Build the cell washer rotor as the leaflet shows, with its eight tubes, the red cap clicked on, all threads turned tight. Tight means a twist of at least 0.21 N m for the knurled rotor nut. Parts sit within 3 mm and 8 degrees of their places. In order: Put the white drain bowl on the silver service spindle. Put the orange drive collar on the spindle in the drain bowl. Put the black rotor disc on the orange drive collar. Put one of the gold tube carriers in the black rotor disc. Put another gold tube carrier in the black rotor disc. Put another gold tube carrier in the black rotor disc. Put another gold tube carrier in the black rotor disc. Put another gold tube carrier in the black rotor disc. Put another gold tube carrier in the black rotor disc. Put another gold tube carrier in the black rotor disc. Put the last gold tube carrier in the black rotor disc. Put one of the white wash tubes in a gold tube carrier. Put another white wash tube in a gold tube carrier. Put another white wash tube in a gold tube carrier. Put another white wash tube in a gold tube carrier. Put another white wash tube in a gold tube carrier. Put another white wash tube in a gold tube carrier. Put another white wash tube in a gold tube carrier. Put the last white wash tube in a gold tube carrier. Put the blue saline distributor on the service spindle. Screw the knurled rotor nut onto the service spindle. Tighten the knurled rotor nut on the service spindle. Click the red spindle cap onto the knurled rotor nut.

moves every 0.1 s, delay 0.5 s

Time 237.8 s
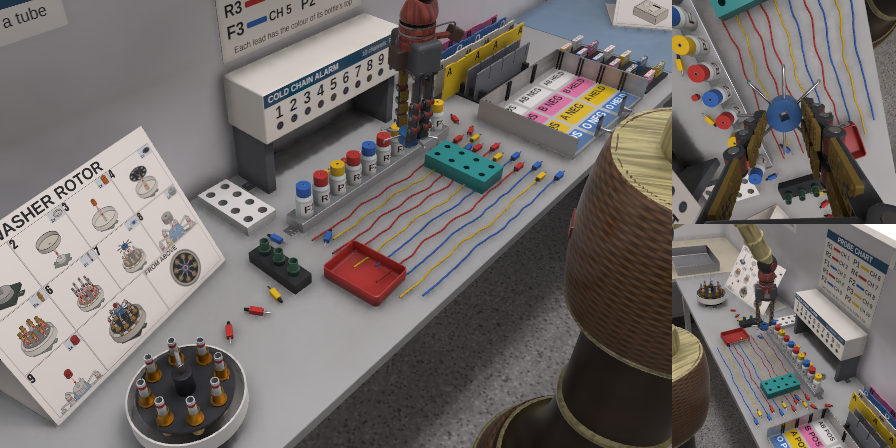C541 R533662504502600501546501411040e592510476

R475498454
R482499467498501501500
R491498484498501501500
R497498495
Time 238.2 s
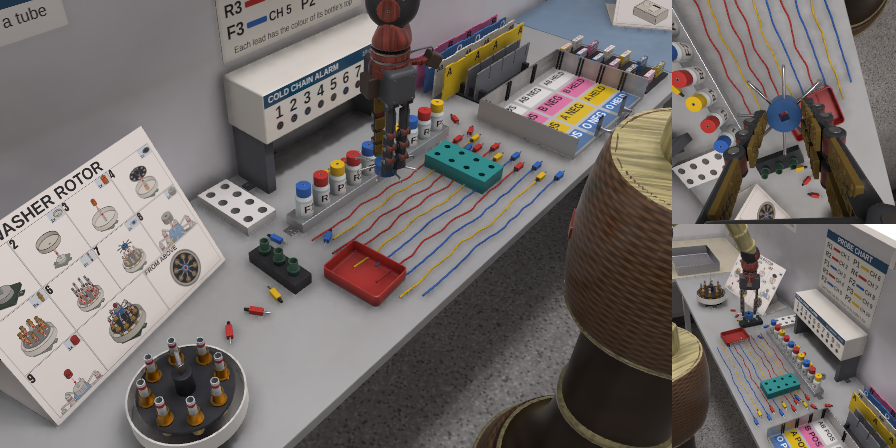C541 R521662479502600501544500410040e586512464

hold
hold
hold
hold
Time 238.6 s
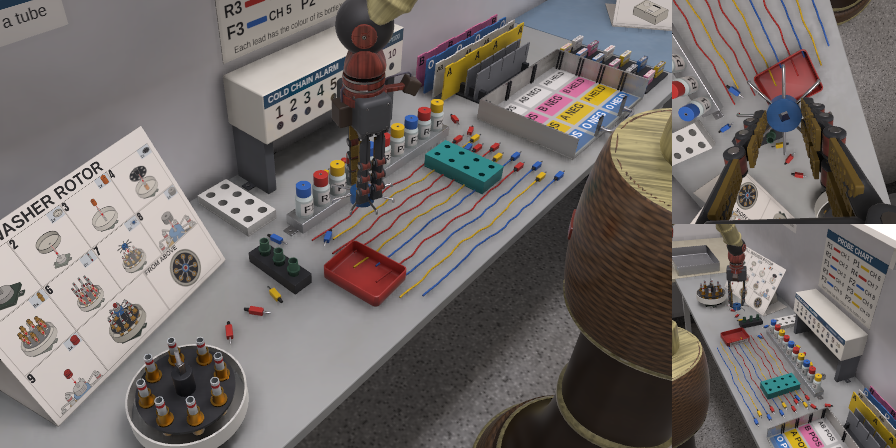C541 R510662460502600501542500409040e580514455

R501498501
hold
R502498502
hold
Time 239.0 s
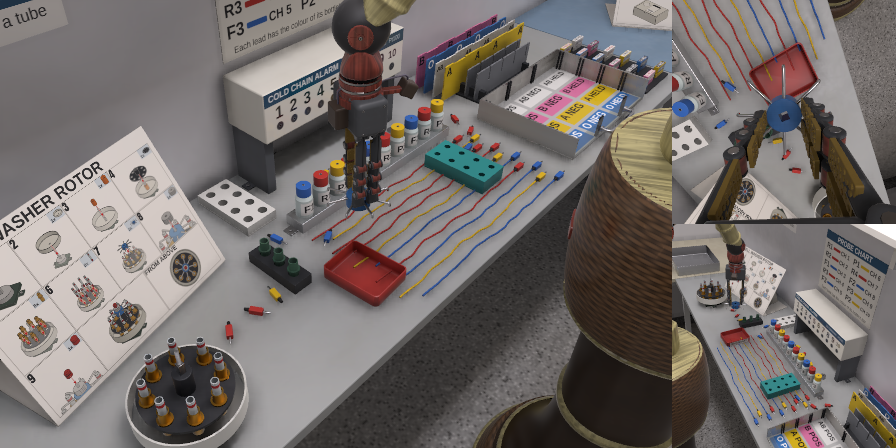C541 R509662459501600500541499409040e580515455

hold
hold
B501503500
B504512500
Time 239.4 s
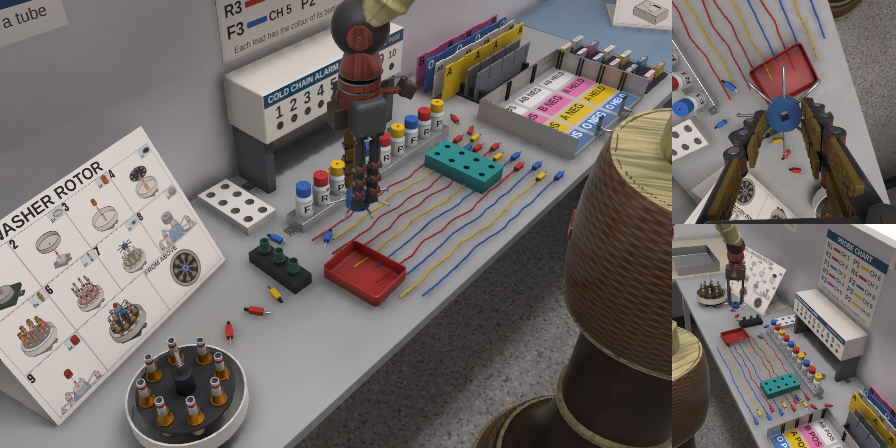C541 R509662459501600500541500409040e580515455

B509525500
B514537500
B518547499
B521555499
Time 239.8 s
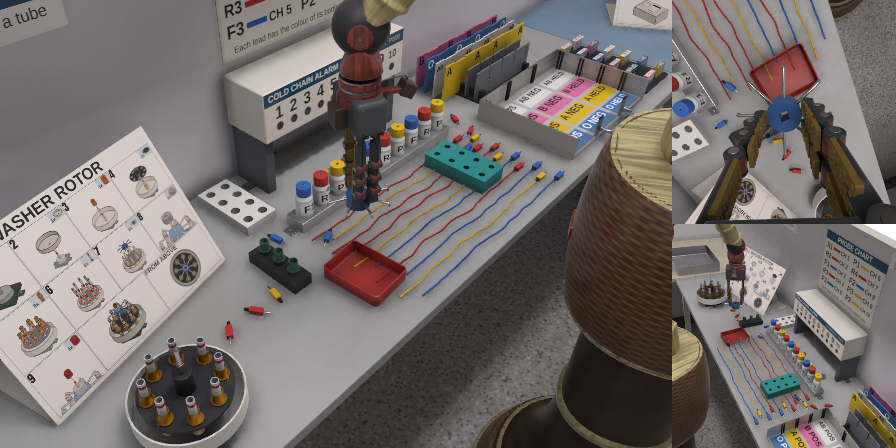C541 R509662459501600500541500409040e580515455

B523560500
B523561500
B521557500
B519551500
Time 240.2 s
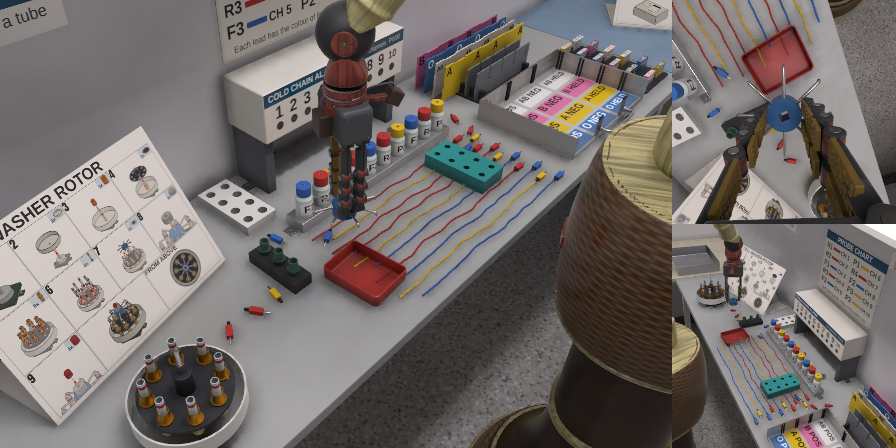C541 R501661451501600500541499409040e573515448

B516542500
B512531500
B506517500
hold
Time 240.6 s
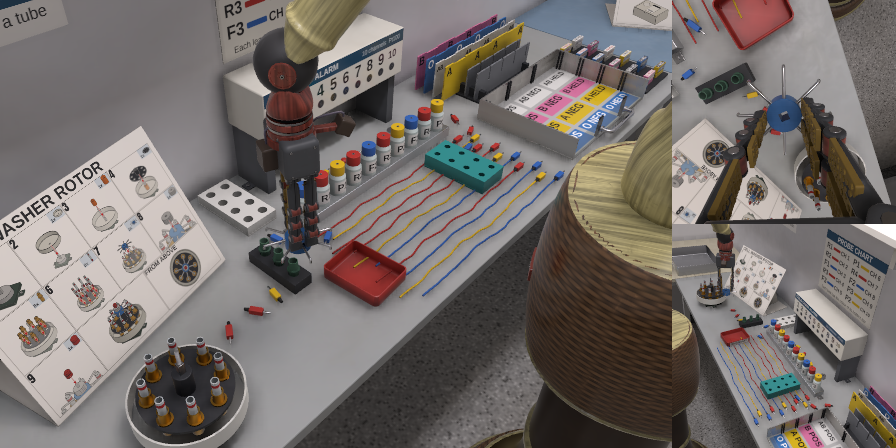C541 R483662431501600500541500409040e556515429

hold
hold
hold
hold
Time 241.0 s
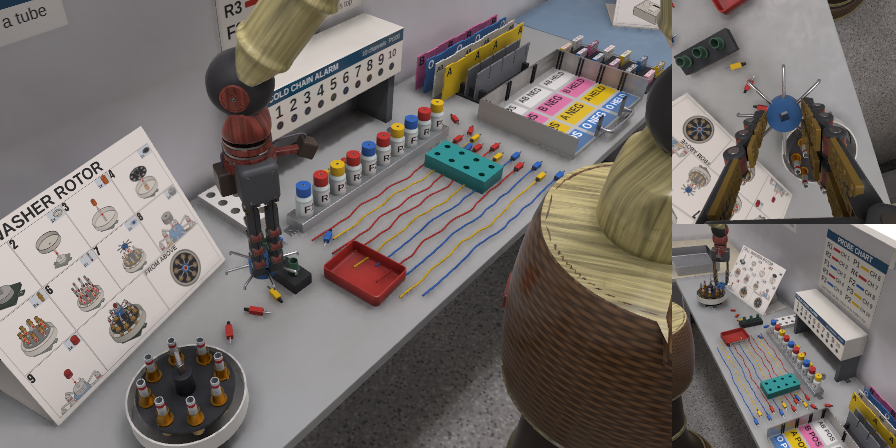C541 R471662418501600500541500409040e544514416

hold
hold
hold
hold
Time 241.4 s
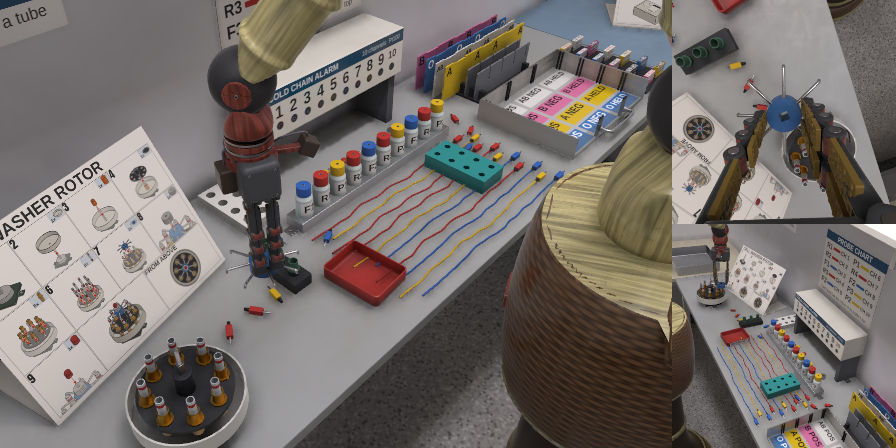C541 R472661419501600500541499409040e543514415

hold
R490496487
R478495473
R467494459500499500500
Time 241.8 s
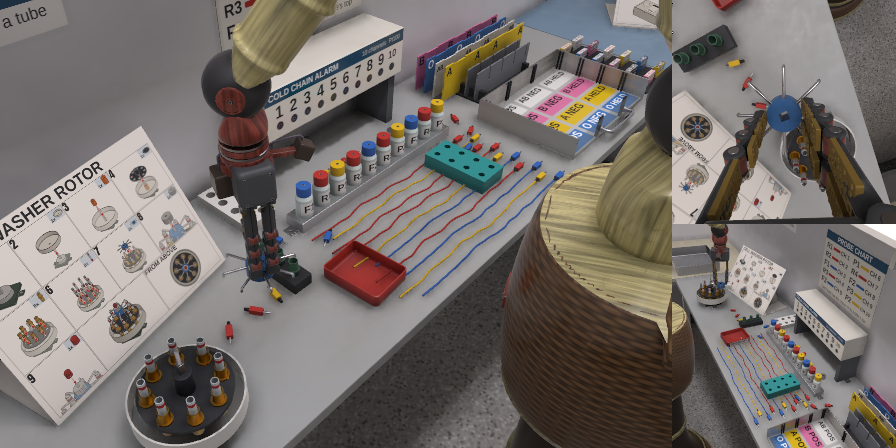C541 R471662418501600500541500409040e542515414

R461495452
R459495450
R462498454499499501500
R471502464
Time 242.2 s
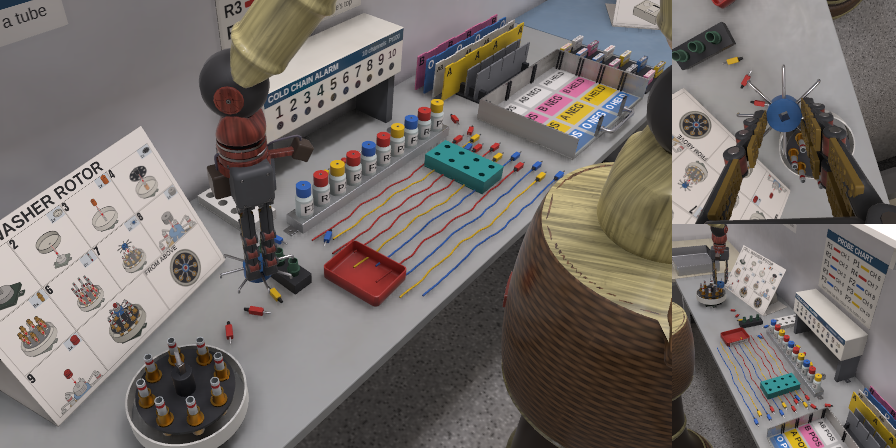C541 R470661417501600500541499409040e542515414

R481505475
R491508487
R497508495
R500506499
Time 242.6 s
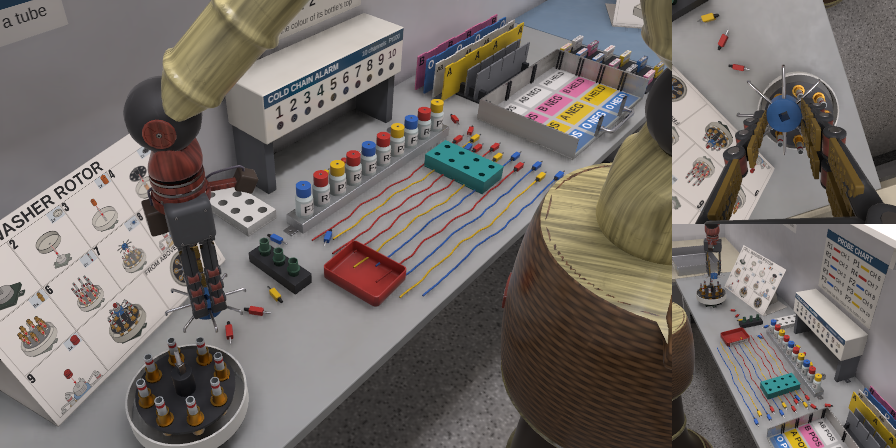C541 R452660395502600501542500409040e533521404

R501504500
hold
hold
hold
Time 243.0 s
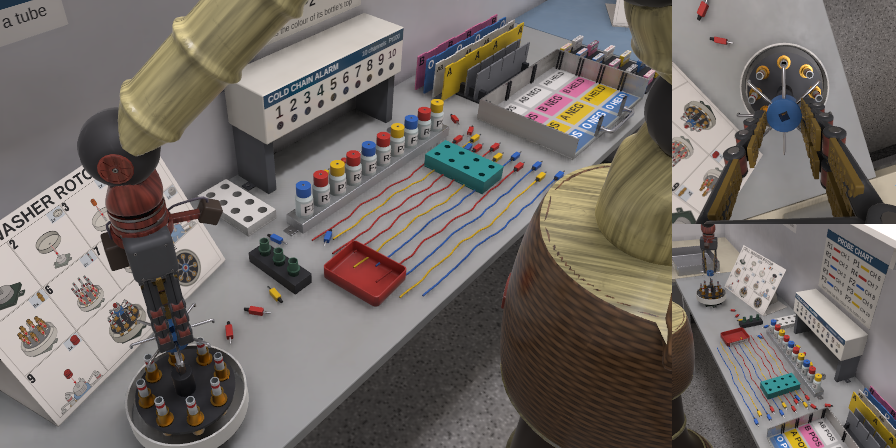C541 R445663386502600500543500410040e527528399

hold
hold
hold
R502498502
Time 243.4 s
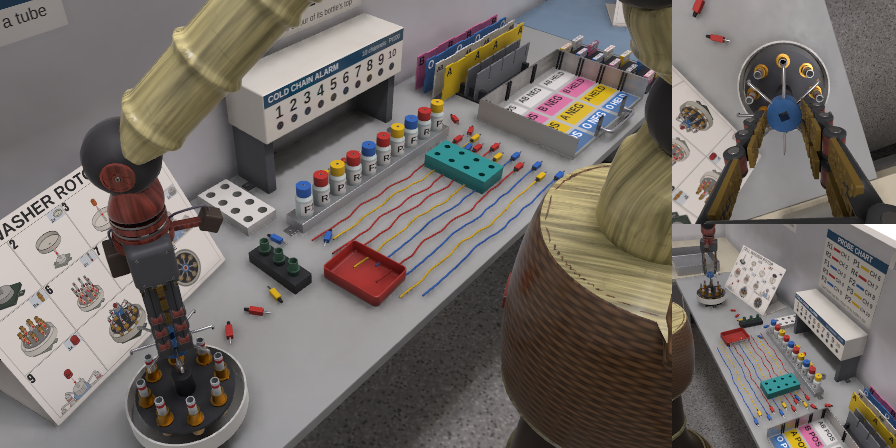C541 R444665386501600500543499410040e525530398

hold
R502497501
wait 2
R502509501
R501519501500499500500
R502523501
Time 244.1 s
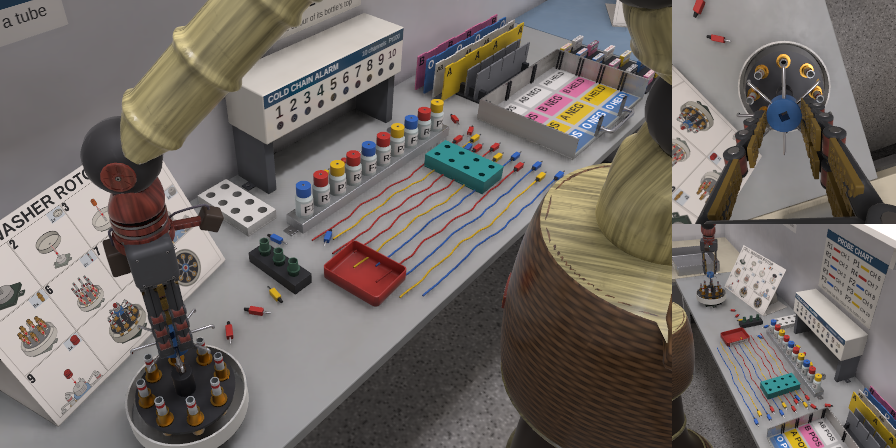C541 R444665386501600500543499410040e526530398

R501517500
R502512500
R502508500
hold
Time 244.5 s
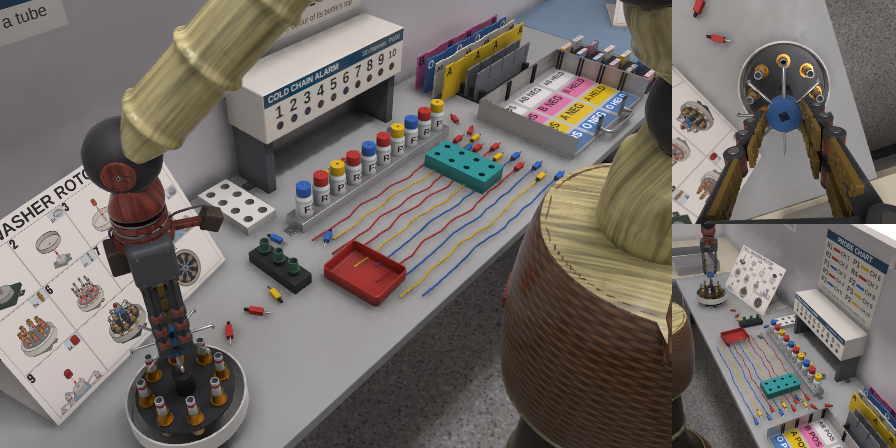C541 R444666386501600500543499410040e525530398

hold
hold
R502503501
R502507501
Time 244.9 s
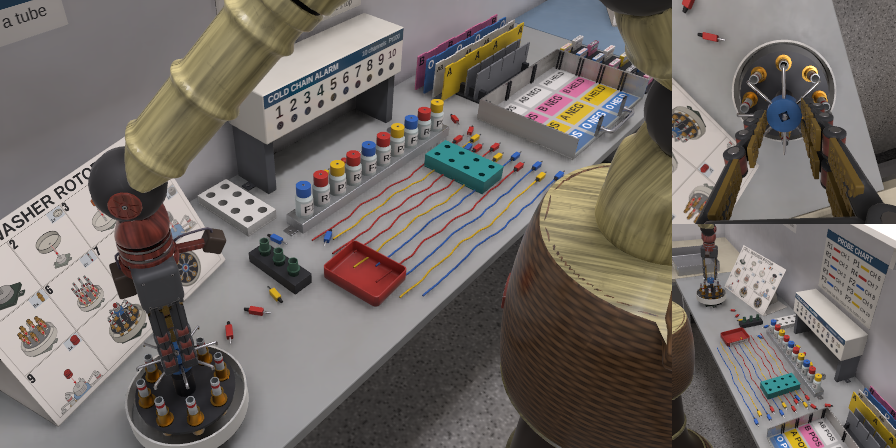C541 R444675386502600500543499410040e522535398

R502508501
R502506501500500500510
R502503501500500500509
hold
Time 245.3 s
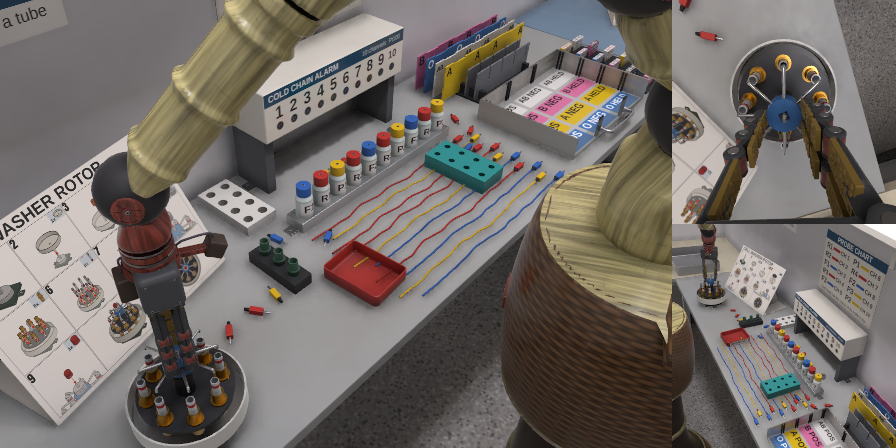C541 R444676386501600500543499410040e522536398

hold
R502499500
hold
R502496500
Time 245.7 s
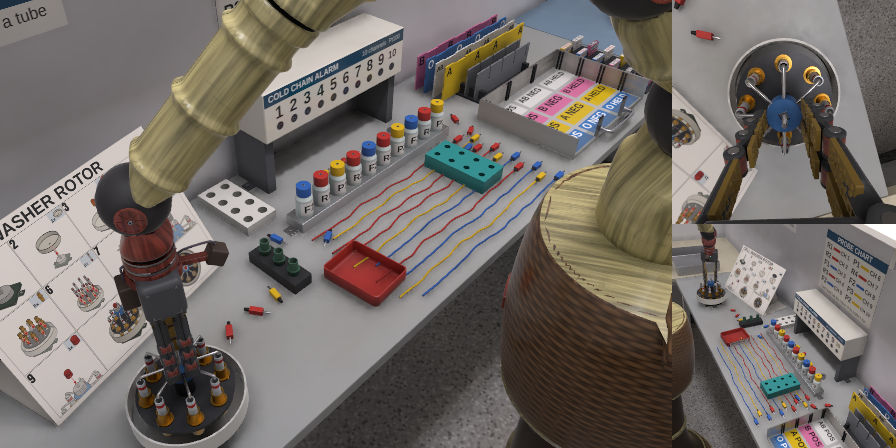C541 R444680386501600500543499410040e520538398

R502486501
R503473504500500500495
R508464516
R515465530500501500500
